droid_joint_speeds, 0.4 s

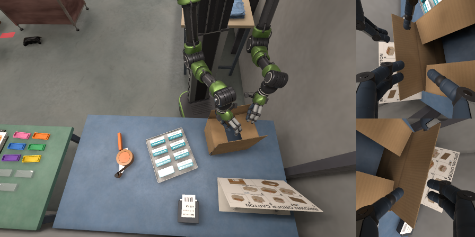R joints -7 12 100 4 -105 -19, 628 -109 1103, 64 35 -68, 61 29 73, 40, tips 0 -29 145, 12 28 146, -12 28 146. L joints -17 9 102 11 -103 -12, 584 3 1103, 60 -49 -63, -60 26 -76, 39, tips 0 29 146, 12 -27 146, -12 -28 146. Torso joints 831. Base. Camera 856 -441 1910, -41 8 -91, 24 97 -3

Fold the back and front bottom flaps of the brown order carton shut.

[0.05, 0.56, -0.69, -0.06, 0.10, -1.21, 0.68, 0.000, 0.000, 0.000, 0.000, 0.000, 0.000, 0.000, 0.000, 0.000, 0.00, -0.23, 0.41, 0.16, -0.10, -0.84, 0.68, 0.000, 0.000, 0.000, 0.000, 0.000, 0.000, 0.000, 0.000, 0.000, 0.000, 0.000, 0.000, 0.000]
